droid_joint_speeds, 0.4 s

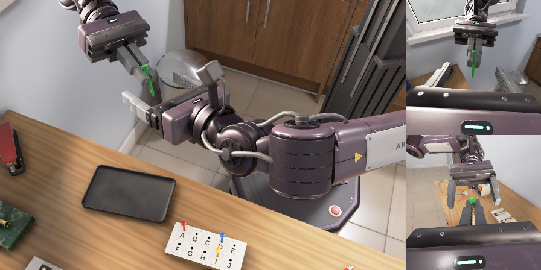R joints 76 -1 -95 38 -36 65 -150, 540 187 350, -39 89 -25, 88 43 17, 4. L joints 4 38 8 95 -68 18 16, 529 213 343, 46 -86 -22, -88 -43 -17, 90. Torso joints 888. Camera 558 636 782, -15 -57 -81, -97 25 0

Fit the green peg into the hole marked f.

[0.00, 0.00, 0.00, 0.00, 0.00, 0.00, 0.00, 1.00, -0.07, 0.06, 0.09, 0.02, -0.04, 0.08, 0.00, 0.19, 0.000]
